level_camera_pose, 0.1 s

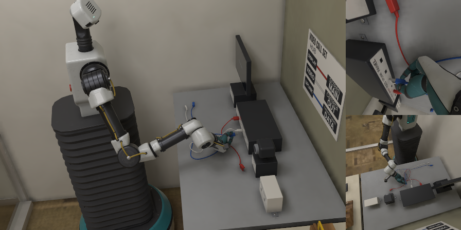R 157 1133 1420, 62 1 78, 3 100 -4, 3, tips 15 34 124, 16 59 125, 6 44 68, -10 41 60, -21 40 54. Base. Camera 1192, -6 57 82, 100 10 0
R539783605562501578503600496003t500500500i500500500m500500500r500500500l500500500 B500500500

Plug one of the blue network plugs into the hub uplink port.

R543786605563500578502600498000t500503499i501496499m500500499r500500499
